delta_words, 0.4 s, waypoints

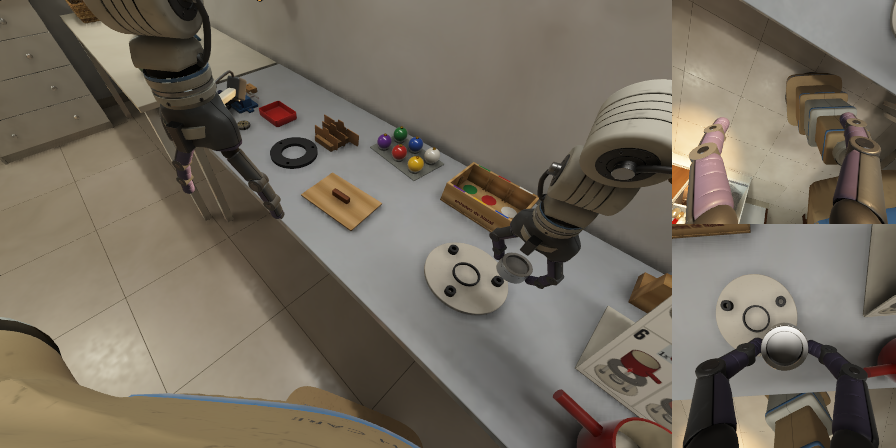R 329 452 270, 14 98 10, 58 0 -82, 46, tips 0 -31 146, 0 32 146. L -153 289 287, 0 100 0, 94 0 -34, 126, tips 0 75 146, 0 -74 147. Base. Camera 1388, 0 77 63, 100 0 0

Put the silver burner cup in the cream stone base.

R left 23 down 68 away 53 ccw 17 close 15t500514497i500479494 L left 1 away 1 tipaway 0
